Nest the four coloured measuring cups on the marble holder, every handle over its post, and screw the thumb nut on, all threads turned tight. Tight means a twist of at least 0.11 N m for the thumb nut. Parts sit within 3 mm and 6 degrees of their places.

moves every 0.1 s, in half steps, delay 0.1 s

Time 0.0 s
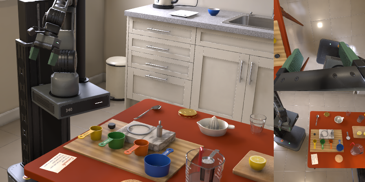C520 R404643714474590465414495551094e416589816

hold
R500496500
R500484500e500484500
R500470500e500468500
R500456500e500458500
R500448500e500458500
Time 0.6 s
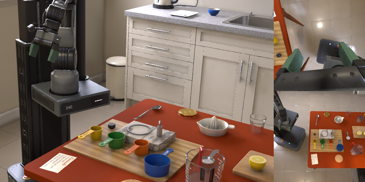C520 R404638714474590465414495551094e416586816

R500448500e500458500
R500456500e500458500
R500460500e500458500
R500460500e500458500
R500458500e500458500
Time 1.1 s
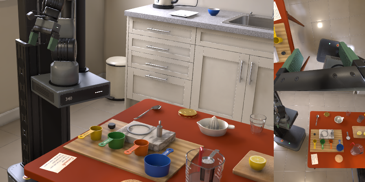C520 R404626714474590465414495551094e416575816

R500460500e500458500
R500460500e500458500
R501464498e501458498
R501472498e501458498
R500488500
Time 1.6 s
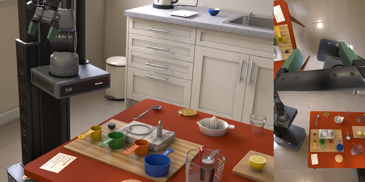C520 R404615714474590465414495551094e416563816

hold
hold
hold
hold
hold
B504500507
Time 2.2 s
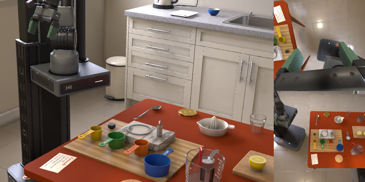C520 R404614714474590465414495551094e416560816

B512500519
B521501535
R503500497 B528501549
B535502560
B540502567
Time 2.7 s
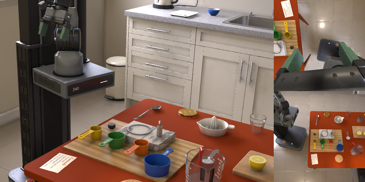C520 R420614707478590462409495541094e420560810

R503500499 B543503572
B545503573
B544503571
B540503565
B536502559
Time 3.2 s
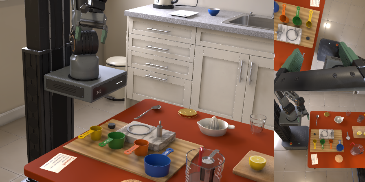C520 R461614698488590458401495515094e433560797

B529502547
B522501534
B513501520
hold
R498500499
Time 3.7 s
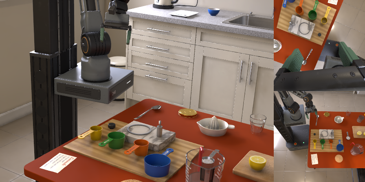C520 R482614697494590457400494502094e442560791

hold
R500500500
R500500500
hold
hold
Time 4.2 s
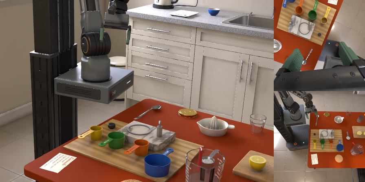C520 R481614697494590457400495502094e442560791

R505508491502504501460
R514516479503508503460
R525530460504512506460
R536544443504514506500
R546558427504514506468
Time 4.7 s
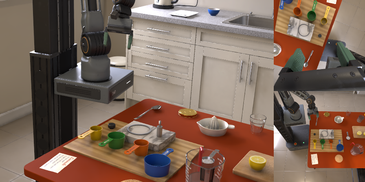C520 R485619691489591460401492508080e446558784

R551564418502514505500
R553566413501514504500
R555566412499514504500
R554566411497514503500
R554566411495514502500
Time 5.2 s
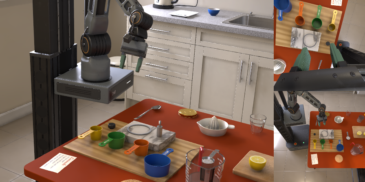C520 R499636669479591464403487521053e464556755

R553564413492514504500
R555564412490514503500
R555564412489514502500
R554564411489514502500
R554566409485514499500
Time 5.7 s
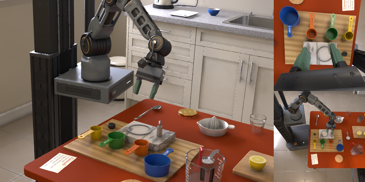C520 R513653645471588461408485535053e483570729

R556566410484512498500
R555562412482510498500
R555560412480508497500
R549556418478508496500
R542548430478508496500
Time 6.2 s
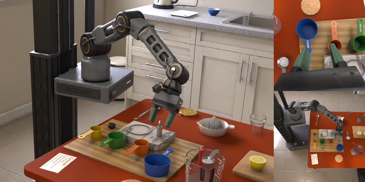C520 R528671622468582452412493547053e497596710

R531532450480506497500
R520518469485506499500
R510506484492504499500
hold
hold
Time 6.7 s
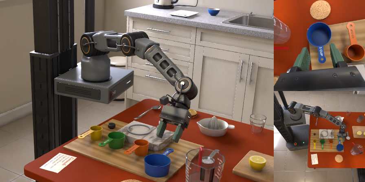C520 R534677612466576444415500552053e502616705

hold
hold
R498498499
R498504499
R497514497
R498528495
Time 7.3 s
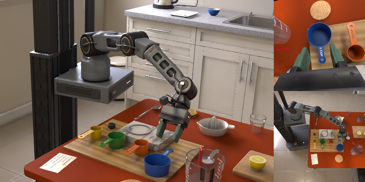C520 R534678612466576444414500552053e502616705

R496536492
R496536492
R498530495
R499520497
hold
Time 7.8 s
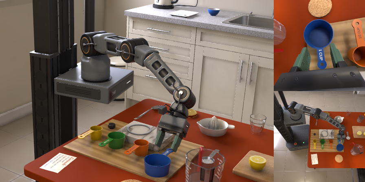C520 R533686610466576444414500552053e502622703

hold
hold
R501514498500502500460
R501524498500502500460
R500522500500500500460
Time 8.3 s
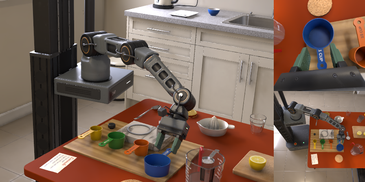C520 R533689610466576444415500552053e502625703

hold
hold
R500500500500500500460
R500500500500500500463
hold
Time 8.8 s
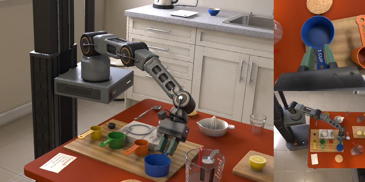C520 R533690610466576444415500552023e502627703

hold
R500492500
R500482500
R500466500500502500500
R499456504498506499500
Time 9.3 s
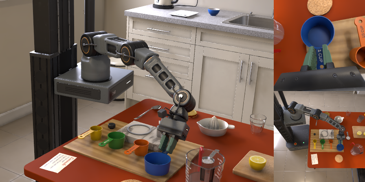C520 R533688610466576444415500552019e502625703

R497454514499514497500
R493458525499526497500
R490470539501536498500
R487482548501542496500
R483490558503546497500
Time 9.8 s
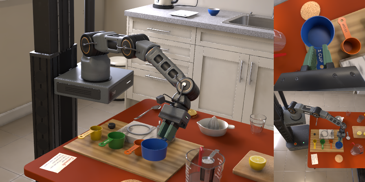C520 R531678616456576452428502569019e503618705

R483492564503550499500
R482496566503552499500
R482496566503554499500
R482494566503554499500
R486496567502554501500
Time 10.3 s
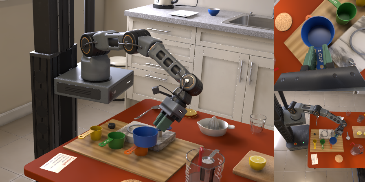C520 R526676633441578478467502594019e504614707

R486496567502554501500
R486496567504554501500
R484494567505556504500
R488496564505554504500
R490498556505552504500
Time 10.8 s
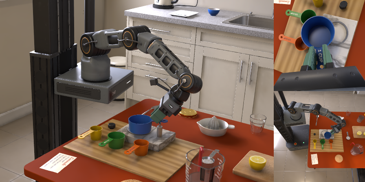C520 R523675651437577510516500599019e504610708

R492502546503548503500
R494504530501542503500
R498504518500534500500
R499504508500520500500
R499502502500508500500
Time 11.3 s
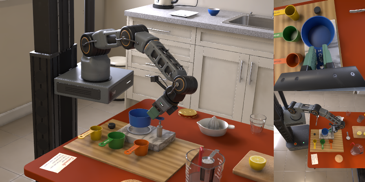C520 R521675660444576533551500586019e501609707

hold
hold
hold
R499504497
R495506496499502502500
R497510497
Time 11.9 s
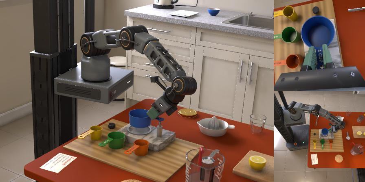C520 R521676660445576534553500585019e501610706

R499510497
R500510500
R500510500
R500512500
R500512500
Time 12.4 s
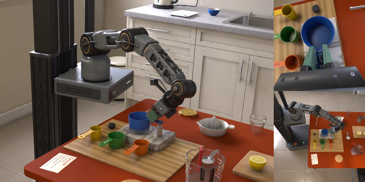C520 R521679659444576535553500585019e501612706

R500510500
R500510500
R500500500 B500500500
hold
hold
